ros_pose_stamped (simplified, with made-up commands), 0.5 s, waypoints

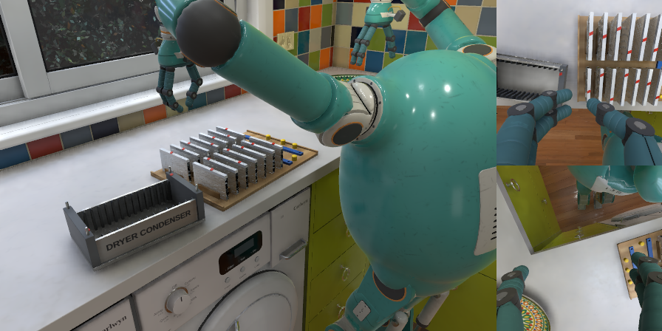R 280 -146 291, 0 0 -100, 0 100 0, 126, tips 0 -75 146, 12 74 147, -12 74 147. L 317 445 256, 5 -1 -100, 24 -97 2, 18, tips 0 18 145, 12 -17 147, -12 -17 147. Base. Camera -514 767 525, 77 -46 -45, -52 -85 -3
right_pose: {position: {x: 0.2803, y: -0.1456, z: 0.2914}, orientation: {x: 0.000, y: 1.000, z: 0.001, w: 0.001}}
right_gripper: {position: 0.1261}
right_thumb: {thumb_x: 0.0000, thumb_y: -0.0749, thumb_z: 0.1456}
right_index: {index_x: 0.0115, index_y: 0.0736, index_z: 0.1467}
right_middle: {middle_x: -0.0115, middle_y: 0.0736, middle_z: 0.1467}
left_pose: {position: {x: 0.3173, y: 0.4447, z: 0.2561}, orientation: {x: 0.992, y: 0.120, z: 0.022, w: 0.010}}
left_gripper: {position: 0.0181}
left_thumb: {thumb_x: 0.0000, thumb_y: 0.0182, thumb_z: 0.1455}
left_index: {index_x: 0.0115, index_y: -0.0170, index_z: 0.1469}
left_middle: {middle_x: -0.0115, middle_y: -0.0170, middle_z: 0.1469}
base: {forward: 0.0000, left: 0.0000, turn_left: 0.000}

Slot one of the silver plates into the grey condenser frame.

right_pose: {position: {x: 0.2801, y: -0.1456, z: 0.2916}, orientation: {x: 0.000, y: 1.000, z: 0.001, w: 0.001}}
left_pose: {position: {x: 0.3098, y: 0.4479, z: 0.2269}, orientation: {x: 0.987, y: 0.155, z: 0.013, w: 0.026}}
left_gripper: {position: 0.0178}
left_thumb: {thumb_x: 0.0000, thumb_y: 0.0177, thumb_z: 0.1461}
left_index: {index_x: 0.0115, index_y: -0.0174, index_z: 0.1470}
left_middle: {middle_x: -0.0115, middle_y: -0.0174, middle_z: 0.1470}
base: {forward: 0.0002, left: 0.0003, turn_left: 0.000}
